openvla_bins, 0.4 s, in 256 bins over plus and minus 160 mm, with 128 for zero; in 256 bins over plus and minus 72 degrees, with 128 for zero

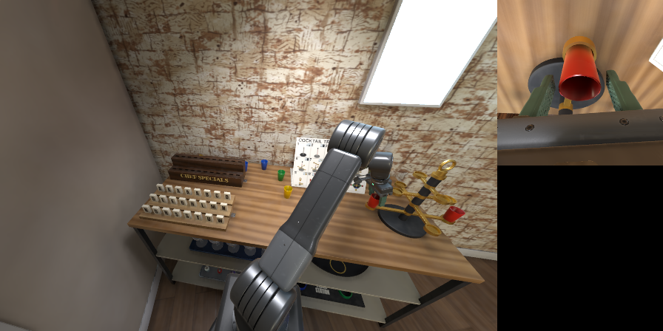R 609 156 789, 34 77 55, -2 -57 82, 63. Base. Head 9 36. Camera 1487, 0 -81 -58

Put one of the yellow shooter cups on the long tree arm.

127 119 123 128 128 128 146 128 128 128 128 128
